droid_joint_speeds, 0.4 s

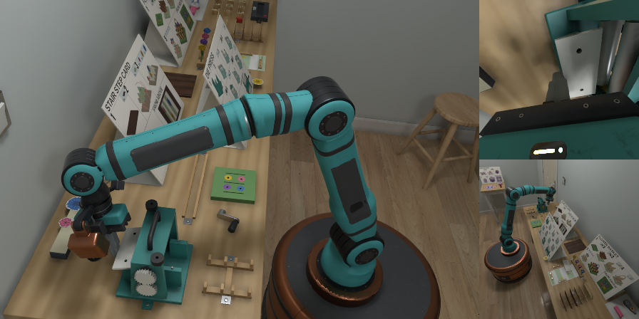R joints 1 19 86 15 86 -70, 804 43 870, -18 26 -95, -89 37 28, 0. Camera 801 752 1783, -28 -69 -66, -95 30 9

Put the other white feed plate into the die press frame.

[-0.01, -0.03, 0.03, 0.00, 0.00, 0.01, 1.00]
